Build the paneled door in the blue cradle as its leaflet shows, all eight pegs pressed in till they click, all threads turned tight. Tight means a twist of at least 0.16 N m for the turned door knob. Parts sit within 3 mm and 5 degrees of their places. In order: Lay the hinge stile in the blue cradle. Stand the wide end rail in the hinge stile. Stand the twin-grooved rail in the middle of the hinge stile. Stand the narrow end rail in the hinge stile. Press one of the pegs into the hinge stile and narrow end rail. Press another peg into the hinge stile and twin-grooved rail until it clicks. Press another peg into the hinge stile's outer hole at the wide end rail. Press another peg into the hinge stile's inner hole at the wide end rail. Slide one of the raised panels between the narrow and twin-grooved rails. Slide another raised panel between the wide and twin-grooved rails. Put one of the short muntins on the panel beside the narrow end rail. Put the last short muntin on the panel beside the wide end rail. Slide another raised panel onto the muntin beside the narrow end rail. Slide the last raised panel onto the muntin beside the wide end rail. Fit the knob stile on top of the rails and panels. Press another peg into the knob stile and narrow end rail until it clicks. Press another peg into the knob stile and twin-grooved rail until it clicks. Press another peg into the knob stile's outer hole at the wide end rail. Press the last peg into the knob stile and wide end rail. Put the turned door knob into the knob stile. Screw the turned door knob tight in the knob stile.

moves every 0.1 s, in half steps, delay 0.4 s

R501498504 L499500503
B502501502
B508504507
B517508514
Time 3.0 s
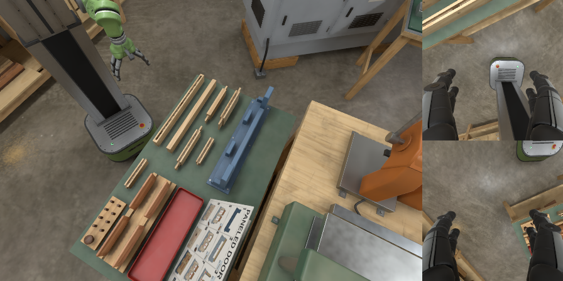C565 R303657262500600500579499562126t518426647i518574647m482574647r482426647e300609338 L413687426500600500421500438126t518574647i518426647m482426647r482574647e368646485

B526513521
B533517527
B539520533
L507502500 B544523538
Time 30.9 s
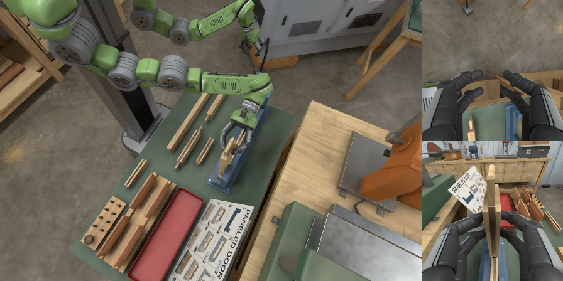C565 R519678325459537417410500544015t518485645i518516646m482516646r482485645e468648383 L555702472535593510582475449035t518525647i518475646m482475646r482525646e465678474

R496508501
R496508501
R497510500
R497510500
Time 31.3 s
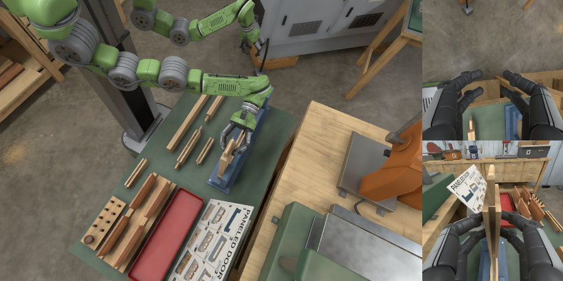C565 R519681325459537417410500544015t518485645i518516646m482516646r482485645e468650383 L555702472535593510582475449035t518525647i518475646m482475646r482525646e465678474

R496508501
R494508499
R494510499
R497510500
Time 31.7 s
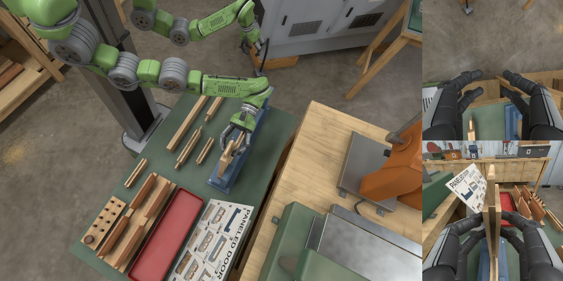C565 R519683325459537417410500544015t518485645i518516646m482516646r482485645e468651383 L555702472535593510582475449035t518525647i518475646m482475646r482525646e465678474

R497508500
R496508501
R496506501
R496502501
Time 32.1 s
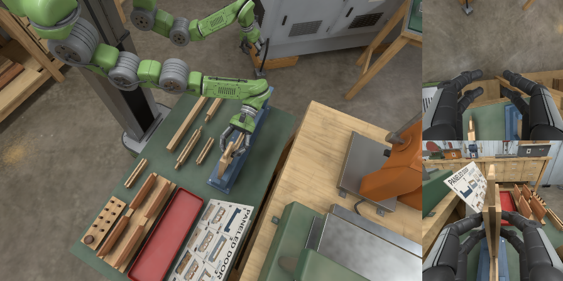C565 R519686325459537417410500544015t518485645i518516646m482516646r482485645e468652383 L555702472535593510582475449035t518525647i518475646m482475646r482525646e465678474

hold
hold
hold
Rt500517493i500473487m500473487r500525489
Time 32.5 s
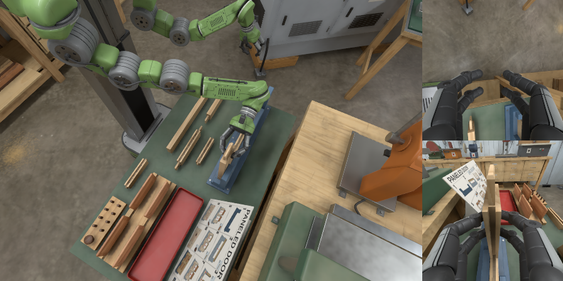C565 R519688325459537417410500544015t518485645i518516646m482516646r482485645e469652383 L555702472535593510582475449035t518525647i518475646m482475646r482525646e465678474

R496500498t500501500i500499500m500499500r500501500
Rt500499500i500501500m500501500r500499500
Rt500499500i500501500m500501500r500499500
R496498501t500499499i500501499m500501499r500499499
R497494503t500498499i500501499m500501499r500498499
R499486508t500493500i500506500m500506500r500493500
R501480517t500493501r500492501
R497484531r500494501e501494514
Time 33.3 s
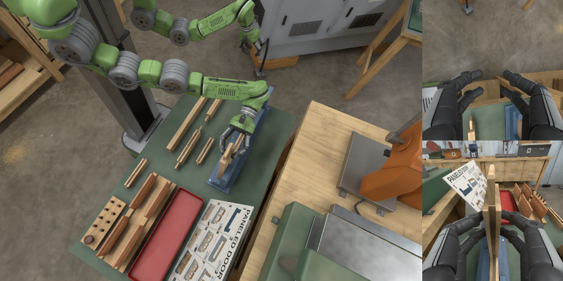C565 R519688325459537417410500544020t519483646i518519646m482519646r482483646e469652383 L555702472535593510582475449035t518525647i518475646m482475646r482525646e465678474

R491494543502500499500e495504519
R482512553
R472528561502502499500
R460546565503504497500t500501500
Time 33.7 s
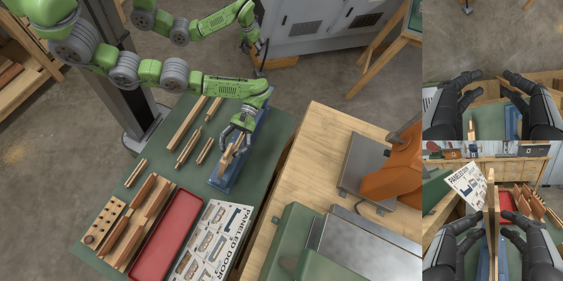C565 R520686327459537417410500544030t519477646i518523646m482523646r482477646e469651384 L555702472535593510582475449035t518525647i518475646m482475646r482525646e465678474

R455558565504504499500
R448564560506504498500
R443564556507504497500
R439566552512506496500
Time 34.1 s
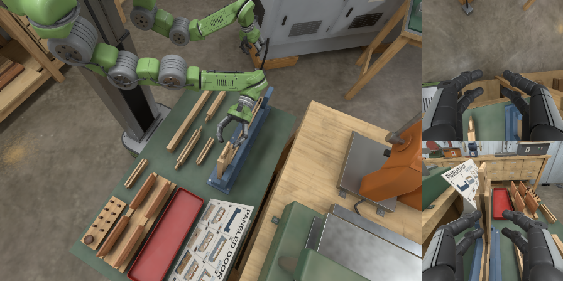C565 R517688338459538417410500544035t519474647i518525646m482525646r482475646e466653390 L555702472535593510583475449035t518525647i518475646m482475646r482525646e465678474

R437566549515506496500
R435562547515506496500
R435558547515506496500
R443552544513506497500
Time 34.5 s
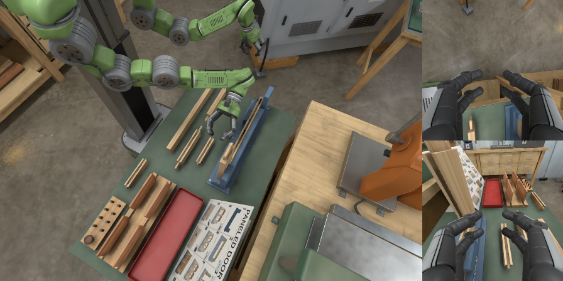C565 R507701351459543419411501546035t519475647i518525646m482525646r482475646e457660395 L555702472535593510582475449035t518525647i518475646m482475646r482525646e465678474

R452544536510504497500
R466530525509502498500
R477520516
R488510507
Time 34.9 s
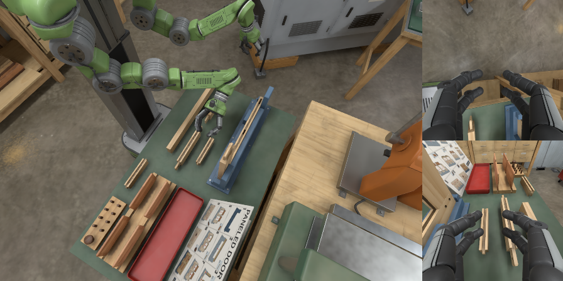C565 R496714361458551425412499548035t519475647i518525646m482525646r482475646e446666397 L555702472535593510582475449035t518525647i518475646m482475646r482525646e465678474

hold
hold
hold
hold
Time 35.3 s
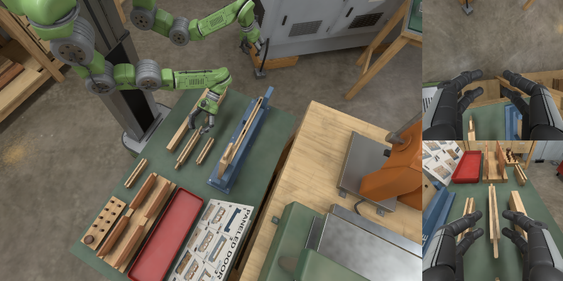C565 R486723368458557429413497549035t519475647i518525646m482525646r482475646e439668398 L555702472535593510582475449035t518525647i518475646m482475646r482525646e465678474

hold
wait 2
R497508497
R495518494
R492532491e499518496
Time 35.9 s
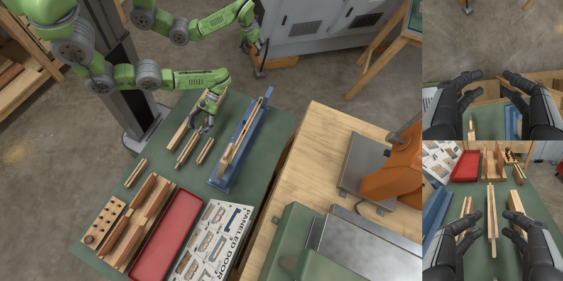C565 R486723369457557430413497550035t519475647i518525646m482525646r482475646e439668398 L555702472535593510582475449035t518525647i518475646m482475646r482525646e465678474

R492542491
R494546492502500499500
R495542494t500503500i500498500m500498500r500502500
R496528498t500508500i500492500m500493500r500508500
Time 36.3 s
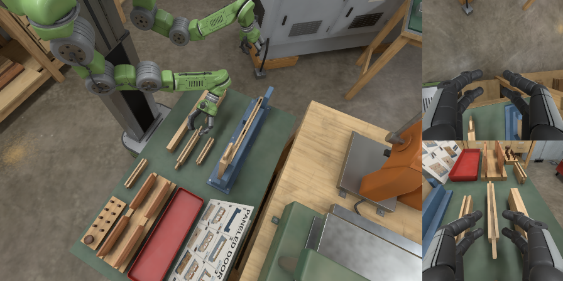C565 R486726368457557430413497550035t519475647i518525646m482525646r482475646e439670398 L555702472535593510582475449035t518525647i518475646m482475646r482525646e465678474

R496514498t500512500i500489500m500489500r500511500
R496506498t500502500i500498500m500498500r500502500
Rt500509496i500487495m500487495r500513495
Rt500521489i500469484m500470484r500529485
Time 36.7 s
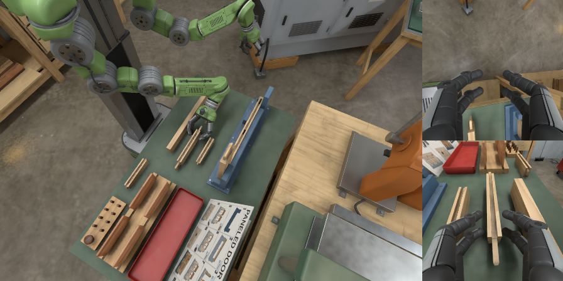C565 R485735366457557430414496550032t519476647i518524646m482524646r482476646e439676398 L555702472535593510582475449035t518525647i518475646m482475646r482525646e465678474

Rt500532481i500456471m500457472r500543472
Rt500532481i500456470m500457471r500543471
R498494501t500532481
R498474501
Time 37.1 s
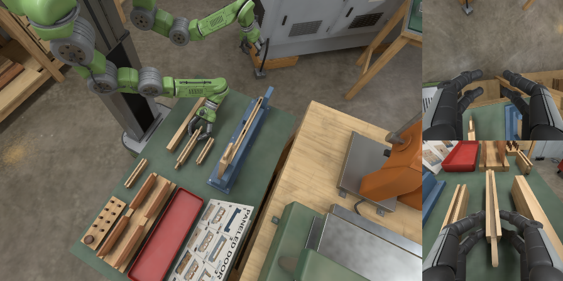C565 R485737366457557430413497550018t519483646i518517646m482517645r482483645e439677397 L555702472535593510582475449035t518525647i518475646m482475646r482525646e465678474

R497450500
R497432500
R497428500
R499450498
hold
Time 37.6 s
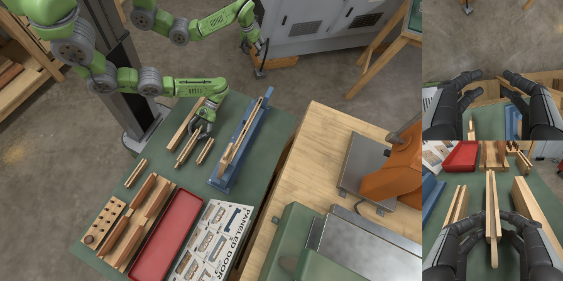C565 R485735367458557430413497550015t519485645i518516645m482516645r482485645e439676397 L555702472535593510582475449035t518525647i518475646m482475646r482525646e465678474

hold
hold
R504490499502500499500
R513480500507502497500
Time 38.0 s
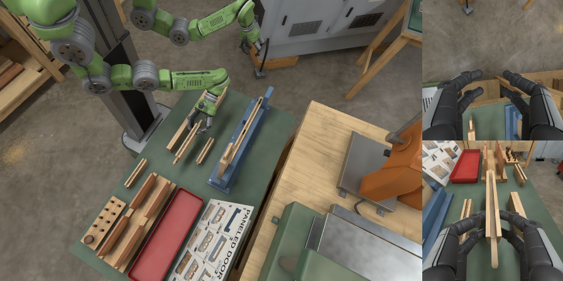C565 R485722367458558430413497550015t519485645i518516645m482516645r482485645e437667397 L555702472535593510582475449035t518525647i518475646m482475646r482525646e465678474

R527468499515502493500
R539458497521500488500
R549448497526500484500
R554440497530502483500
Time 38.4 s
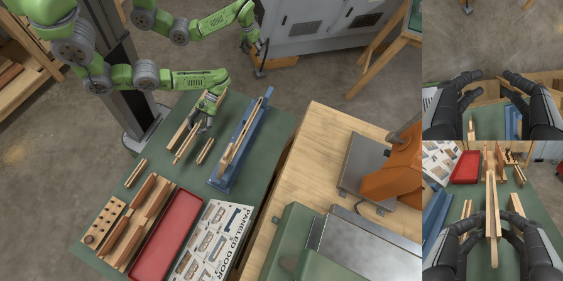C565 R485721366458558430413497550015t519485645i518516645m482516645r482485645e438666397 L555702472535593510582475449035t518525647i518475646m482475646r482525646e465678474

R557438498535502482500
R554438497535500482500
R552438497533500481500
R549436497533500481500e525456474
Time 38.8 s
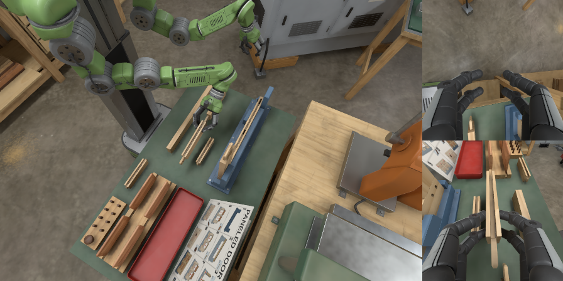C565 R494713366462571440413496550015t519485645i518516645m482516645r482485645e441662395 L555702472535593510582475449035t518525647i518475646m482475646r482525646e465678474

R547436498533500481500e526456471
R546436496532500482500e527462470
R543438496532500482500e526466466
R542436495533500481500e524466466
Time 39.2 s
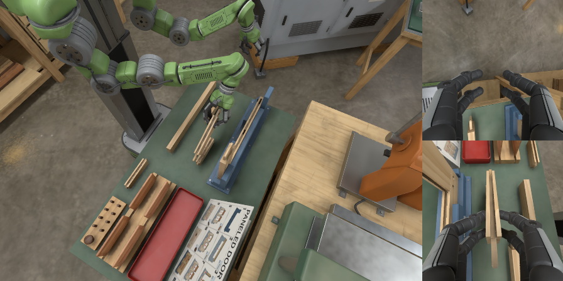C565 R507701367472588461413495550015t519485645i518516645m482516645r482485645e447654390 L555702472535593510582475449035t518525647i518475646m482475646r482525646e465678474

R537440495533500481500e520470464
R536444494533500481500e518476462
R533450494533500481500e519480459
R533456494533498481500e514484460
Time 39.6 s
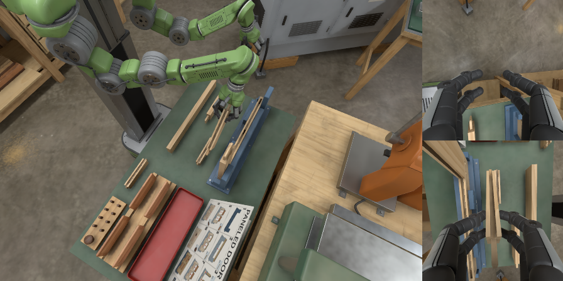C565 R518688367484598484413494549015t519485645i518516645m482516645r482485645e452645384 L555702472535593510582475449035t518525647i518475646m482475646r482525646e465678474

R532466492535498480500e511490460
R529474492533500481500e507500461
R528484490533500481500
R528492490532500479500
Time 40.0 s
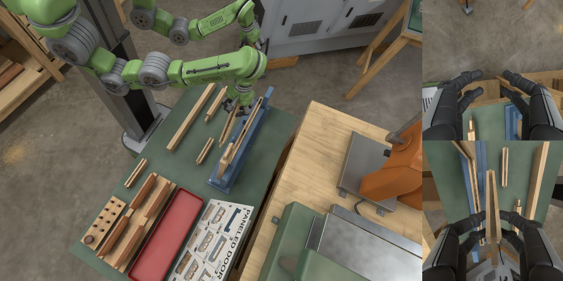C565 R527676366498600509412494547015t519485645i518516645m482516645r482485645e456639376 L555702472535593510582475449035t518525647i518475646m482475646r482525646e465678474

R524498491529500482500
R518502493526500484500
R512504496518500488500
R506504498511500491500
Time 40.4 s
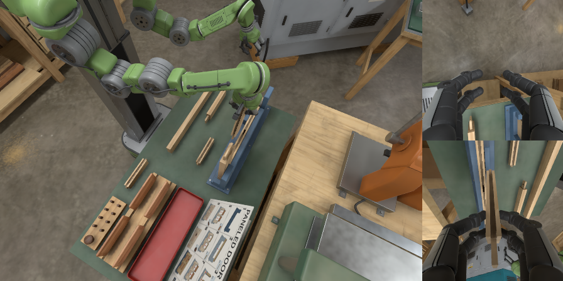C565 R535670365511594533411495544015t519485645i518516645m482516645r482485645e459638368 L555702472535593510582475449035t518525647i518475646m482475646r482525646e465678474

hold
R497500500502502499500
hold
hold
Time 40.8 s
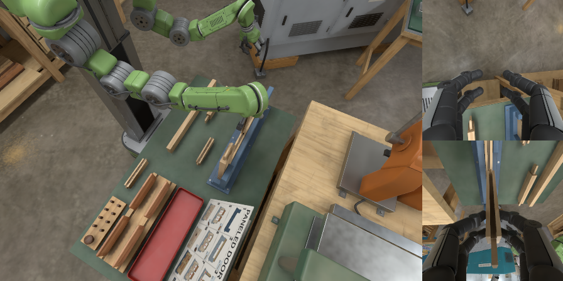C565 R540670364520584550410496543015t519485645i518516645m482516645r482485645e460644362 L555702472535593510582475449035t518525647i518475646m482475646r482525646e465678474

hold
hold
R497498503
hold
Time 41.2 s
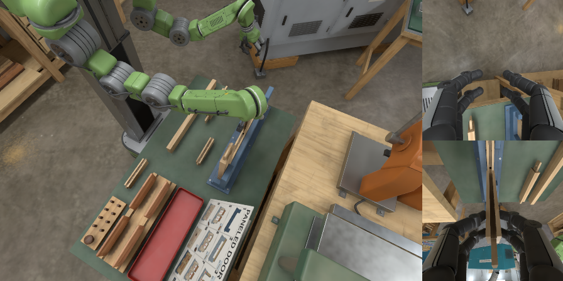C565 R540670364522583551410497544015t519485645i518516645m482516645r482485645e460646361 L555702472535593510582475449035t518525647i518475646m482475646r482525646e465678474

R496498501
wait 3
R497502503502500499500
R498506501
R497510500502500499500
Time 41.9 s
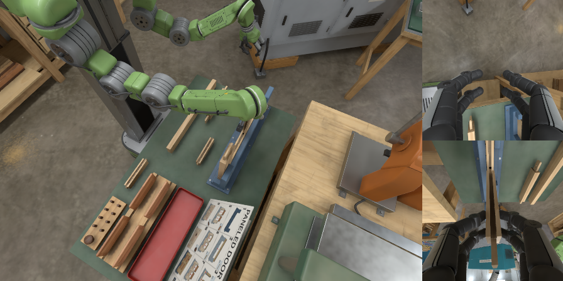C565 R540670364522583551410497544015t519485645i518516645m482516645r482485645e460646361 L555702472535593510582475449035t518525647i518475646m482475646r482525646e465678474

R497508500
R497510500
R497508500
R496508501
R496508501
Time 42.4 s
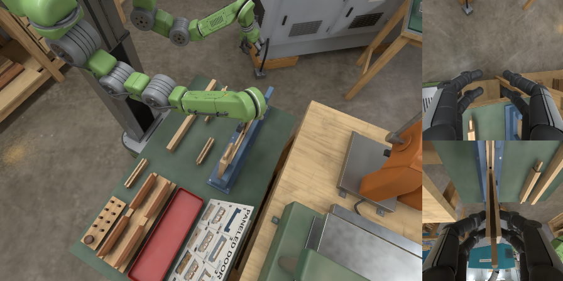C565 R540672364523582552410497544015t519485645i518516645m482516645r482485645e460647361 L555702472535593510582475449035t518525647i518475646m482475646r482525646e465678474

R497510500
R497510500
R497510500
R497510500
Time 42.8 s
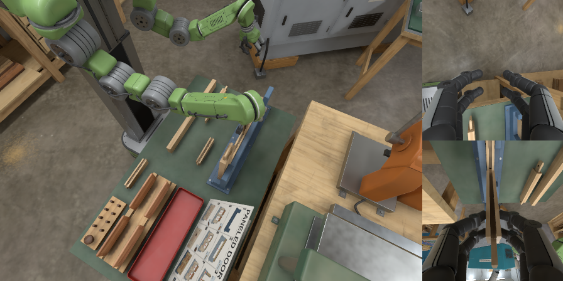C565 R540674365523582552410497544015t519485645i518516645m482516645r482485645e459649361 L555702472535593510582475449035t518525647i518475646m482475646r482525646e465678474

R497510500
R497508500
R496508501
R496508501
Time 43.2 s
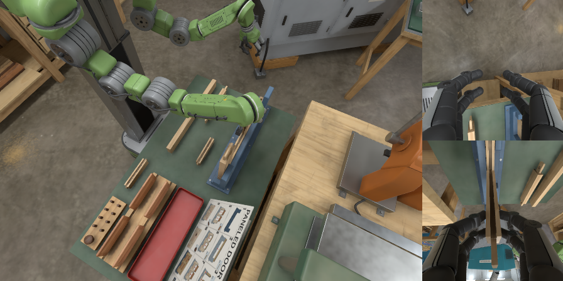C565 R540677364523582552410497544015t519485645i518516645m482516645r482485645e459650361 L555702472535593510582475449035t518525647i518475646m482475646r482525646e465678474

R498510501
R498510501
R497510500
hold
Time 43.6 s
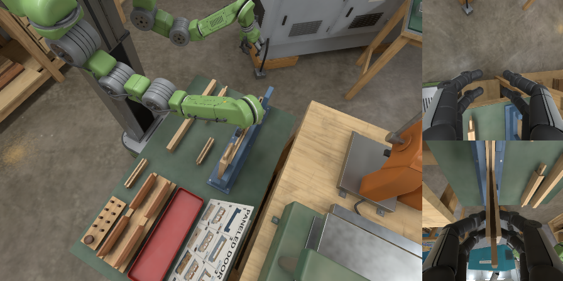C565 R540679364523582552410497544015t519485645i518516645m482516645r482485645e459652362 L555702472535593510582475449035t518525647i518475646m482475646r482525646e465678474

hold
hold
Rt500527485i500461475m500462477r500537477
R497502500t500512495i500482492m500483493r500517493
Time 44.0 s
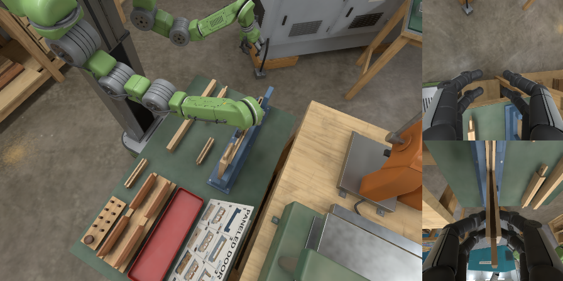C565 R540681365523582552410498544015t519485645i518516645m482516645r482485645e458653362 L555702472535593510582475449035t518525647i518475646m482475646r482525646e465678474

Rt500499500i500500501m500500501r500500501
Rt500499500i500501500m500501500r500499500
R497500500t500499500i500501500m500501500r500499500
R497496500t500499499i500501499m500501499r500499499 L496500498
R493482495t500496500i500504500m500504500r500496500 L491502489503500500500
R487470490t500499500i500501500m500501500r500499500 L484504480507498499500
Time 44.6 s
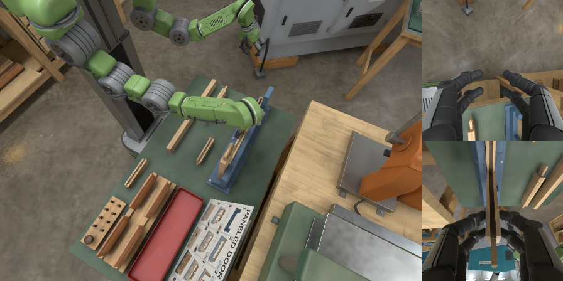C565 R540681364523582552410498544019t519483646i518517646m482517646r482483646e458653362 L555702472535593510582475449035t518525647i518475646m482475646r482525646e465678474

R474464480500502500500t500498501m500501501r500499501 L470508463512496498500
R457468473499506498500t500505499i500491498m500491498r500509498 L457514447516496497500
R437480463497510497500t500499501i500501501m500501501r500499501 L448518432520496496500
R420494459497514497500t500504499i500494498m500494498r500507498 L442522421523494497500
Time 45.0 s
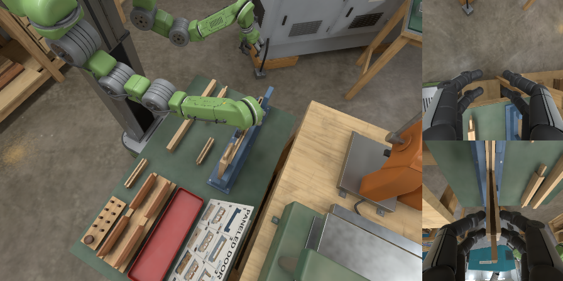C565 R540679364523582552410497544024t519480645i518520646m482520645r482480645e458652361 L555702470535593511583476449035t518525647i518475646m482475646r482525646e465678474

R411508454497516497500t500497502i500505502m500505502r500497501 L438524417523494497500
R405518453497516497500t500498501r500498501 L437526415523494497500
R404522451497516497500 L438526417524494498500
R406524450496516498500i500502500 L439526415524494498500
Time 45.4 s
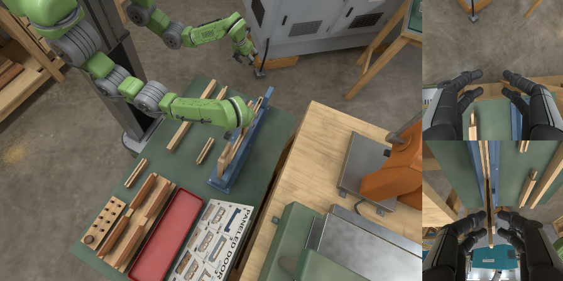C565 R530674357528582550413500549020t519481646i518517645m482517645r482479647e452653360 L545706459536590524584480449035t518525647i518475646m482475646r482525646e458680471

R409528448496516498500 L439526415524494498500
R410532446496518498500 L439526415524494498500
R412532445496516498500 L438526417524494498500
R411534444494514499500e442512514 L438526417523494497500
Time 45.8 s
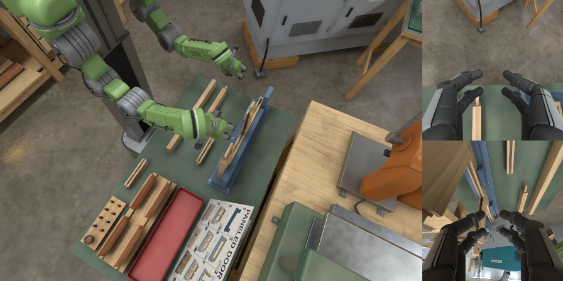C565 R510678347537582543420504560025t519480647i518521647m482521647r482479647e435662360 L532711441537583542586487450035t518525647i518475646m482475646r482525646e454680466

R411536444496514501500 L438526417522494498500
R414536444496514501500 L440526420523494500500
R415538445497512503500 L448524432520494499500
R413536447497510503500 L456518443516494500500
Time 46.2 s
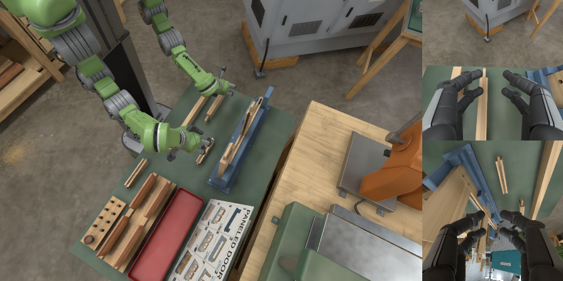C565 R491684335544582536429508570026t519479647i518521646m482521647r482479647e420669363 L519717423536572559588495452035t518525647i518475646m482475646r482525646e456676454

R410536449497508503500 L469512461508496501500
R410534452497508503500 L480508475504498502500
R408532456498506504500 L490504490
R406534457498506504500 L497500500500500500500
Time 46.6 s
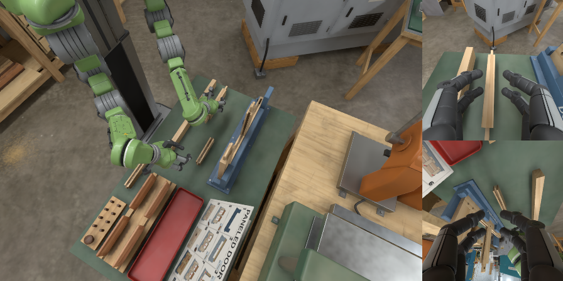C565 R473692322548583529436510576026t519479647i518521646m482521647r482479647e410671365 L507722407535560572590501456035t518525647i518475646m482475646r482525646e458667434

R405534459499504506500
R405536461
R406536460501502504500
R407538462502502506500
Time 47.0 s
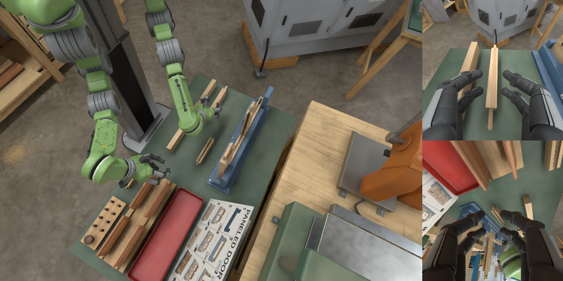C565 R454699311548584525440510579026t519479647i518521646m482521647r482479647e403671366 L503723401533557575590503458035t518525647i518475646m482475646r482525646e459663424

R407542465502502506500
R408544466502502506500
R408546466503500507500
R411546466503500507500
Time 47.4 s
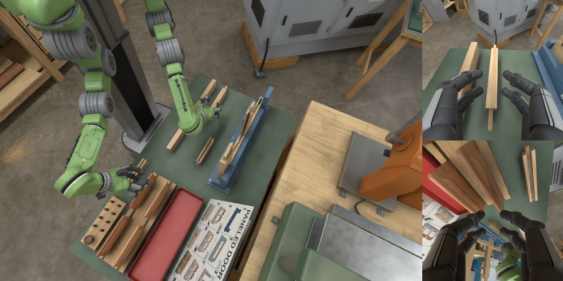C565 R434707302547585525442508581026t519479647i518521646m482521647r482479647e398668363 L503723402534557575590503457035t518525647i518475646m482475646r482525646e459663424

R424542469502500506500
R437538476502500506500
R453528484
R471516490498500504500
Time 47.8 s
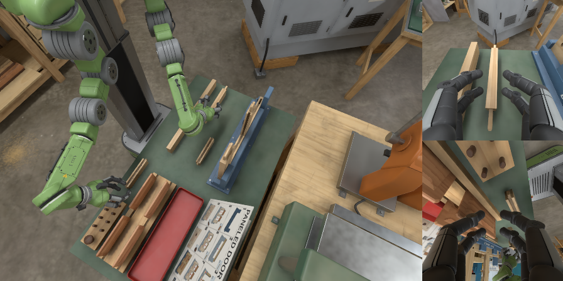C565 R416716296544585527442504581026t519479647i518521646m482521647r482479647e393666355 L503723402534557575590503457035t518525647i518475646m482475646r482525646e459663424

R486506496
R496500501
hold
hold
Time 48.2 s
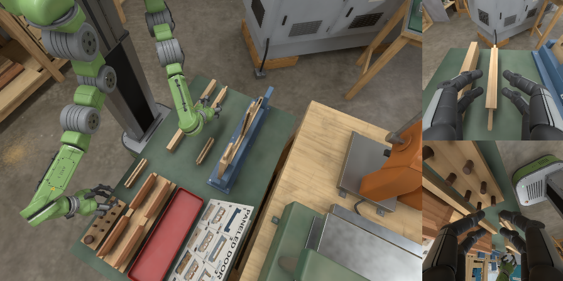C565 R402725289542586530442500581026t519479647i518521646m482521647r482479647e389666348 L503723401534557575590503457035t518525647i518475646m482475646r482525646e459663424

hold
hold
hold
R501496504 L499500506
hold
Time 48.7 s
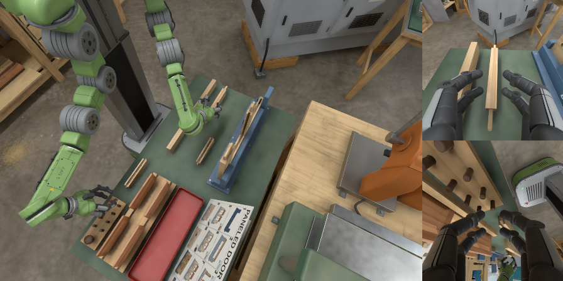C565 R401725289541587529442500581026t519479647i518521646m482521647r482479647e388666347 L503723401534557575590503457035t518525647i518475646m482475646r482525646e459663424

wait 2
L501508504
L503518507
L503530510
L504540512
